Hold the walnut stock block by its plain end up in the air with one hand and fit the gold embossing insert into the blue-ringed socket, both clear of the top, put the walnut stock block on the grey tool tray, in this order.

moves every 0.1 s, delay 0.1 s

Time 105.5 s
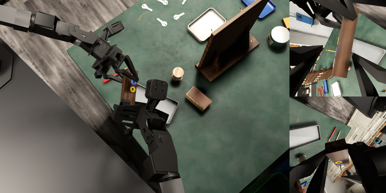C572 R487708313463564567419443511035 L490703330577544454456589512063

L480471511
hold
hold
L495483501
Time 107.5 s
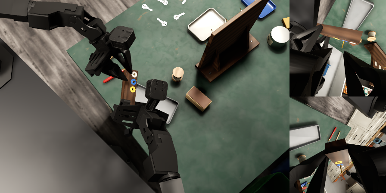C572 R487708313463564567419443511035 L489694326555571455546519587025

L509499493
L508497495
hold
hold
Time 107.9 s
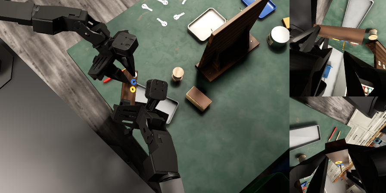C572 R487708313463564567419443511035 L491696324554571456548517586025

hold
L509497501501498497500
L513504504503496498500
L514506503
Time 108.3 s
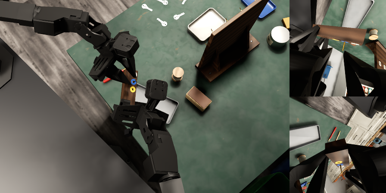C572 R487708313463564567419443511035 L492697324555571456547517587025

L512503501502497498500
hold
hold
hold
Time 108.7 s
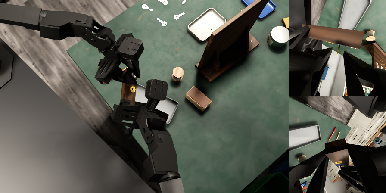C572 R487708313463564567419443511035 L494701325555573460544515588025

hold
L504490498500500497476
hold
hold
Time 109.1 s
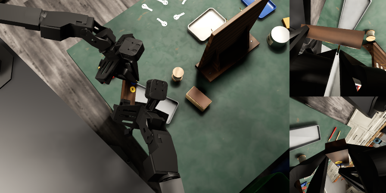C572 R487708313463564567419443511035 L494701325555573460545515588002

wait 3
L504489499499500498500
hold
L504487498
L504486498
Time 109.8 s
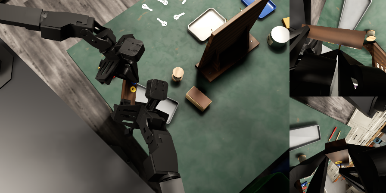C572 R487708313464564567419443511035 L494701325555573460545515588002

hold
hold
L504486498499500497518
hold
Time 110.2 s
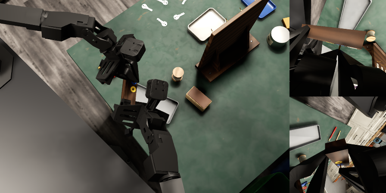C572 R488708313464564567419443511035 L495701325555574460544515588007

L503487498
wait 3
L500487499
L498484501
L493478505
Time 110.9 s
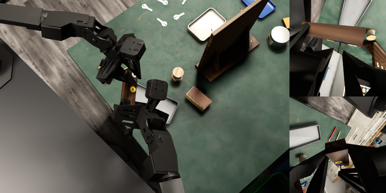C572 R487708313463564567419443511035 L495700325555573460545515588020

L487469511
L479457517
L472445521
R500492501502498499500 L468445521
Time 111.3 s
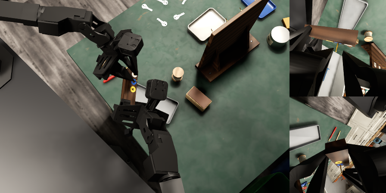C572 R487708313463564567419443511035 L491696329554574460544516588020

R502495502502495496500 L468454516
R506498503501490492500 L467463512
R510501507502486488500 L464469508
R514503509502483486500 L465472507
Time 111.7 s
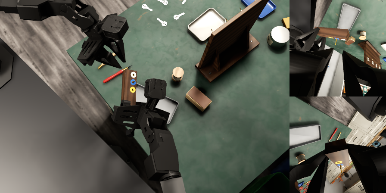C572 R488709313462567564414449503035 L482688333554574460544516588020

R515504510502481485500 L468474506
R516505509502480486500 L475477505
R516505509502480487500
R516506508502479488500
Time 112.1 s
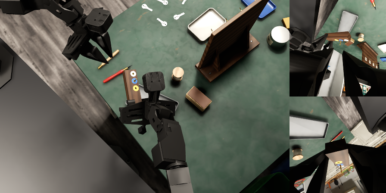C572 R493713314461573556408464483035 L475685334554574460544516588020

R516507508503479489500
R517508508503478490500
R517509508503478491500
R517511507504478491500
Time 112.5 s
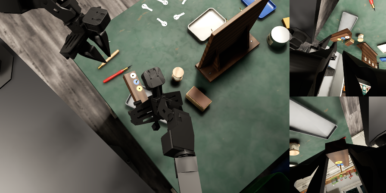C572 R497717316458577548411474463035 L475685335554574460544516588020

R517512506504477492500
R518513505505477493500
R518513504505477494500
R519514504505477495500
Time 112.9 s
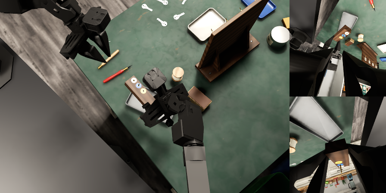C572 R503724316454580538423485437035 L475685335554574460544516588020

R519514504505476495500
R519516503506477496500
R518517503506478497500
R514521502505483499500
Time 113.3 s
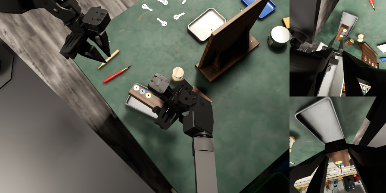C572 R509731316449581529442493419035 L475685335554574460544516588020

R510526501503490500500
R505523501502496500500
R502514501
R501506501
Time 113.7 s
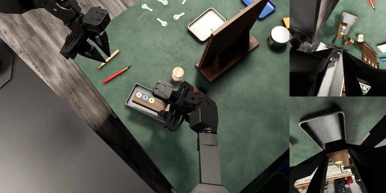C572 R511739316447581526450495414035 L475685335554574460544516588020

hold
hold
R504500507502501499500
R507503512502502497500
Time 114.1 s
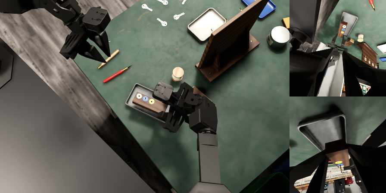C572 R511740316448581526450495414035 L475685335554574460544516588020

R509507515503502496500
R510509516503503496500
R507513511502502498500
R503515507501502499500
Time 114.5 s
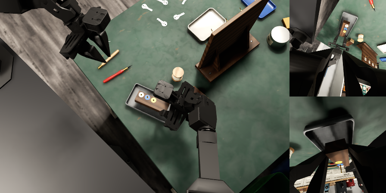C572 R513744318451583527448497415035 L475685335554574460544516588020

R501514504501501500500
R500511504
R500508502
R500505502
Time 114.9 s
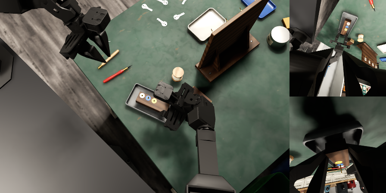C572 R514750319451583527448497415035 L475685335554574460544516588020

R500502502
hold
hold
R500502500500500500511
hold
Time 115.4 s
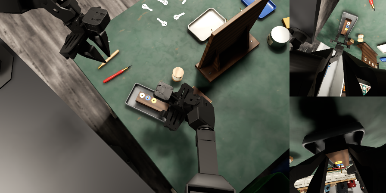C572 R514750319451583528447497415036 L475685335554574460544516588020

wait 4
R501487504503500500500
R501474507505500499500
R501467508
R501462508
R501456508506499500500
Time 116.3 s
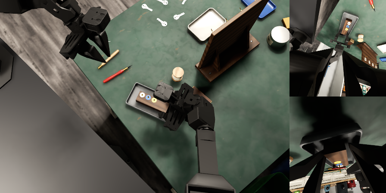C572 R514749319451583527447497415046 L475685335554574460544516588020

R502452507
R506446504
R513440500
R518433496506501499500
